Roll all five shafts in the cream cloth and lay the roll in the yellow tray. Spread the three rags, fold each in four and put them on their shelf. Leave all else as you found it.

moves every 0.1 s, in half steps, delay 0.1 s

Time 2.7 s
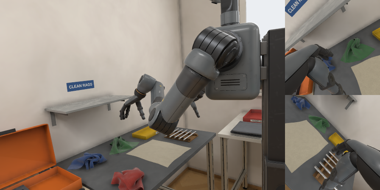C508 R567580557499600500411499545096t517487622i529606624m506607625r482607621e668528505 L481566517500600500589500455096t517513622i529394623m506393625r482393621e514547421

hold
B500500498
B500500493
B500500484
B500500475
R502500500 L502500502 B500500468
B500500462
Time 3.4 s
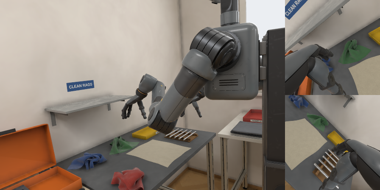C508 R573580558499600500413499550096t517487622i529606624m506607625r482607621e673528500 L485566523500600500587500450096t517513622i529394623m506393625r482393621e513547426

R502500500 B500500456
R502500500 B500500449
B500500444
L502498500 B500500438
B500500434
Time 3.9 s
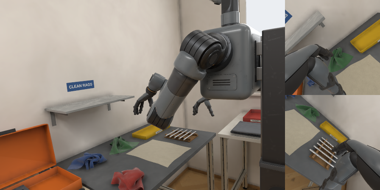C508 R596580560499600500424499565096t517487622i529606623m506607625r482607621e684528484 L504566542500600500576500435096t517513622i529394623m506393625r482393621e513547443

L502500500 B500500429
L502500500 B500500425
B500500421
R502500498 B500500419
B500500418
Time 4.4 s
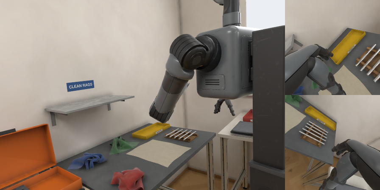C508 R635580554500600500448499585096t517487622i529606623m506607625r482607621e694528456 L541566566499600500553500415096t517513622i529394623m506393625r482393621e519547466

B500500417
R500498500 B500500416
L500500500 B500500416
B500500417
B500500419
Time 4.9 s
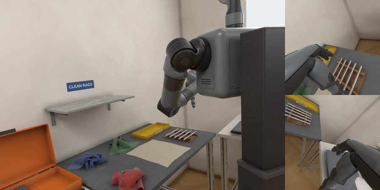C508 R666580538500600501474499597096t517487622i529606624m506607625r482607621e696528425 L580566576499600500527500404096t517513622i529394623m506393625r482393621e532547488

B500500422
B500500426
B500500430
R498500500 B500500434
L498500500 B500500439
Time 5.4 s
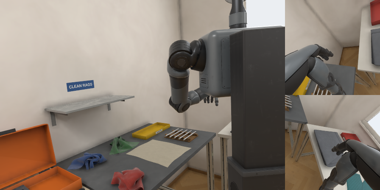C508 R692580514500600501502499600096t517487622i529606624m506607625r482607621e689528398 L620566574499600500498500400096t517513622i529394623m506393625r482393621e549547504

B500500444
B500500450
B500500457
R498500502 L498500500 B500500464
B500500471
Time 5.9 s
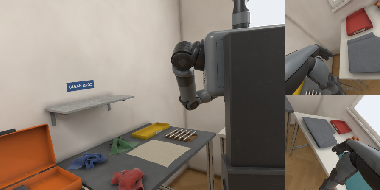C508 R705580494500600501521499598096t517487622i529606623m506607625r482607621e680528381 L646566567499600500479500402096t517513622i529394623m506393625r482393621e562547511

L496500502 B500500479
B500500486
R498498502 B500500494
B506500498
R500500502 B518500501
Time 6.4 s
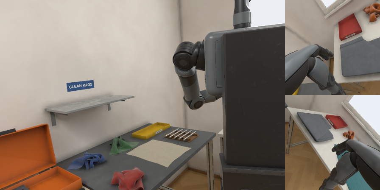C508 R709580487500600501527499596096t517487622i529606624m506607625r482607621e678528378 L654566564499600500473500404096t517513622i529394623m506393625r482393621e566547513

B533500501
B546500501
B554500500
B555500500
B549500500
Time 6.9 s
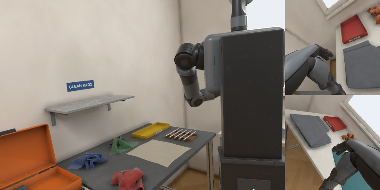C508 R715580509500600501527499596096t517487622i529606623m506607625r482607621e685529402 L660567586499600500473500404096t517513622i529394623m506393625r482393621e572547537

B539500500
R496496490 B525500500
hold
B501500505
B499500513
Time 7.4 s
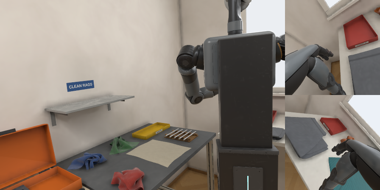C508 R719580524500600500527500596096t517487622i529606623m506607625r482607621e688528414 L664567600499600500473500404096t517513622i529394623m506393625r482393621e575547548

B499500524
L498502506 B500500534
B500500542
R498500504 B500500549
B500500556
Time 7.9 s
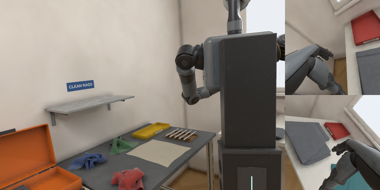C508 R712580536500600501516500599096t517487622i529606623m506607625r482607621e695529425 L648567606499600500485500401096t517513622i529394623m506393625r482393621e565547543

R498498498 L496498496 B500500562
B500500567
B500500572
B500500577
R498500502 L498500502 B500500580
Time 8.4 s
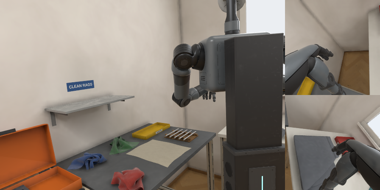C508 R693580560500600501491499600096t517487622i529606623m506607625r482607621e704529450 L614566612499600500509500400096t517513622i529394623m506393625r482393621e548547530

B500500582
B500500582
B500500582
B500500580
B500500578
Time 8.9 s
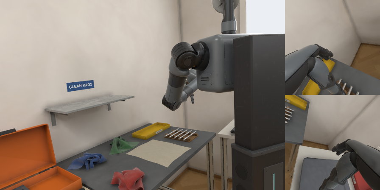C508 R661580582500600500461499592096t517487622i529606623m506607625r482607621e706529481 L570566607499600500539500408096t517513622i529394623m506393625r482393621e532547510

B500500574
B500500570
B500500564
B500500558
R502500500 L502500500 B500500550
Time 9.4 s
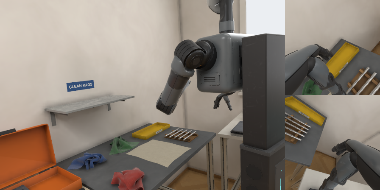C508 R630580593500600500438499579096t517487622i529606623m506607625r482607621e700529506 L535566593500600500562500422096t517513622i529394623m506393625r482393621e525547490

B500500543
B500500535
R502500498 L502498500 B500500526
B500500517
R504500500 L504500502 B500500508
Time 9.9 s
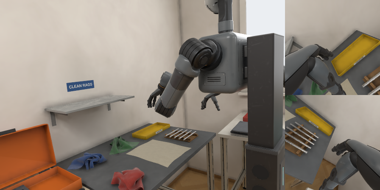C508 R613580595500600500428499569096t517487622i529606623m506607625r482607621e695529517 L519566582500600500572500431096t517513622i529394623m506393625r482393621e523547480

hold
R502500500
hold
hold
hold
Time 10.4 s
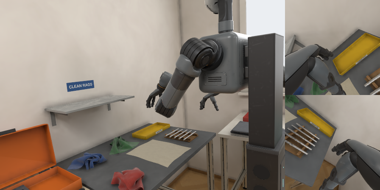C508 R612580595499600500427499569096t517487622i529606623m506607625r482607621e695528517 L519566582499600500573500432096t517513622i529394623m506393625r482393621e524547480

R500502500 L500502500
R500512500e500512500 L500512500e500512500
R500528500e500530500 L500528500e500530500
R500544500e500542500 L500544500e500542498
R500550500e498544500 L500552500e500544498
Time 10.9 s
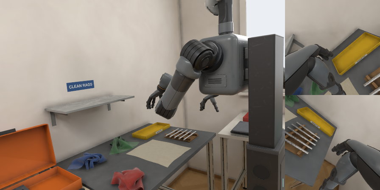C508 R612584595499600500427499569096t517487622i529606623m506607625r482607621e695534517 L519571582499600500573500432096t517513622i529394623m506393625r482393621e524553480

R500548500e498544498 L500548500e500544498
R500544500e500544500 L500544498e500542498
R500538500e500540500 L500538498e500542500
R500526500e502536502 L500526500e500538504
R500512500 L500510500
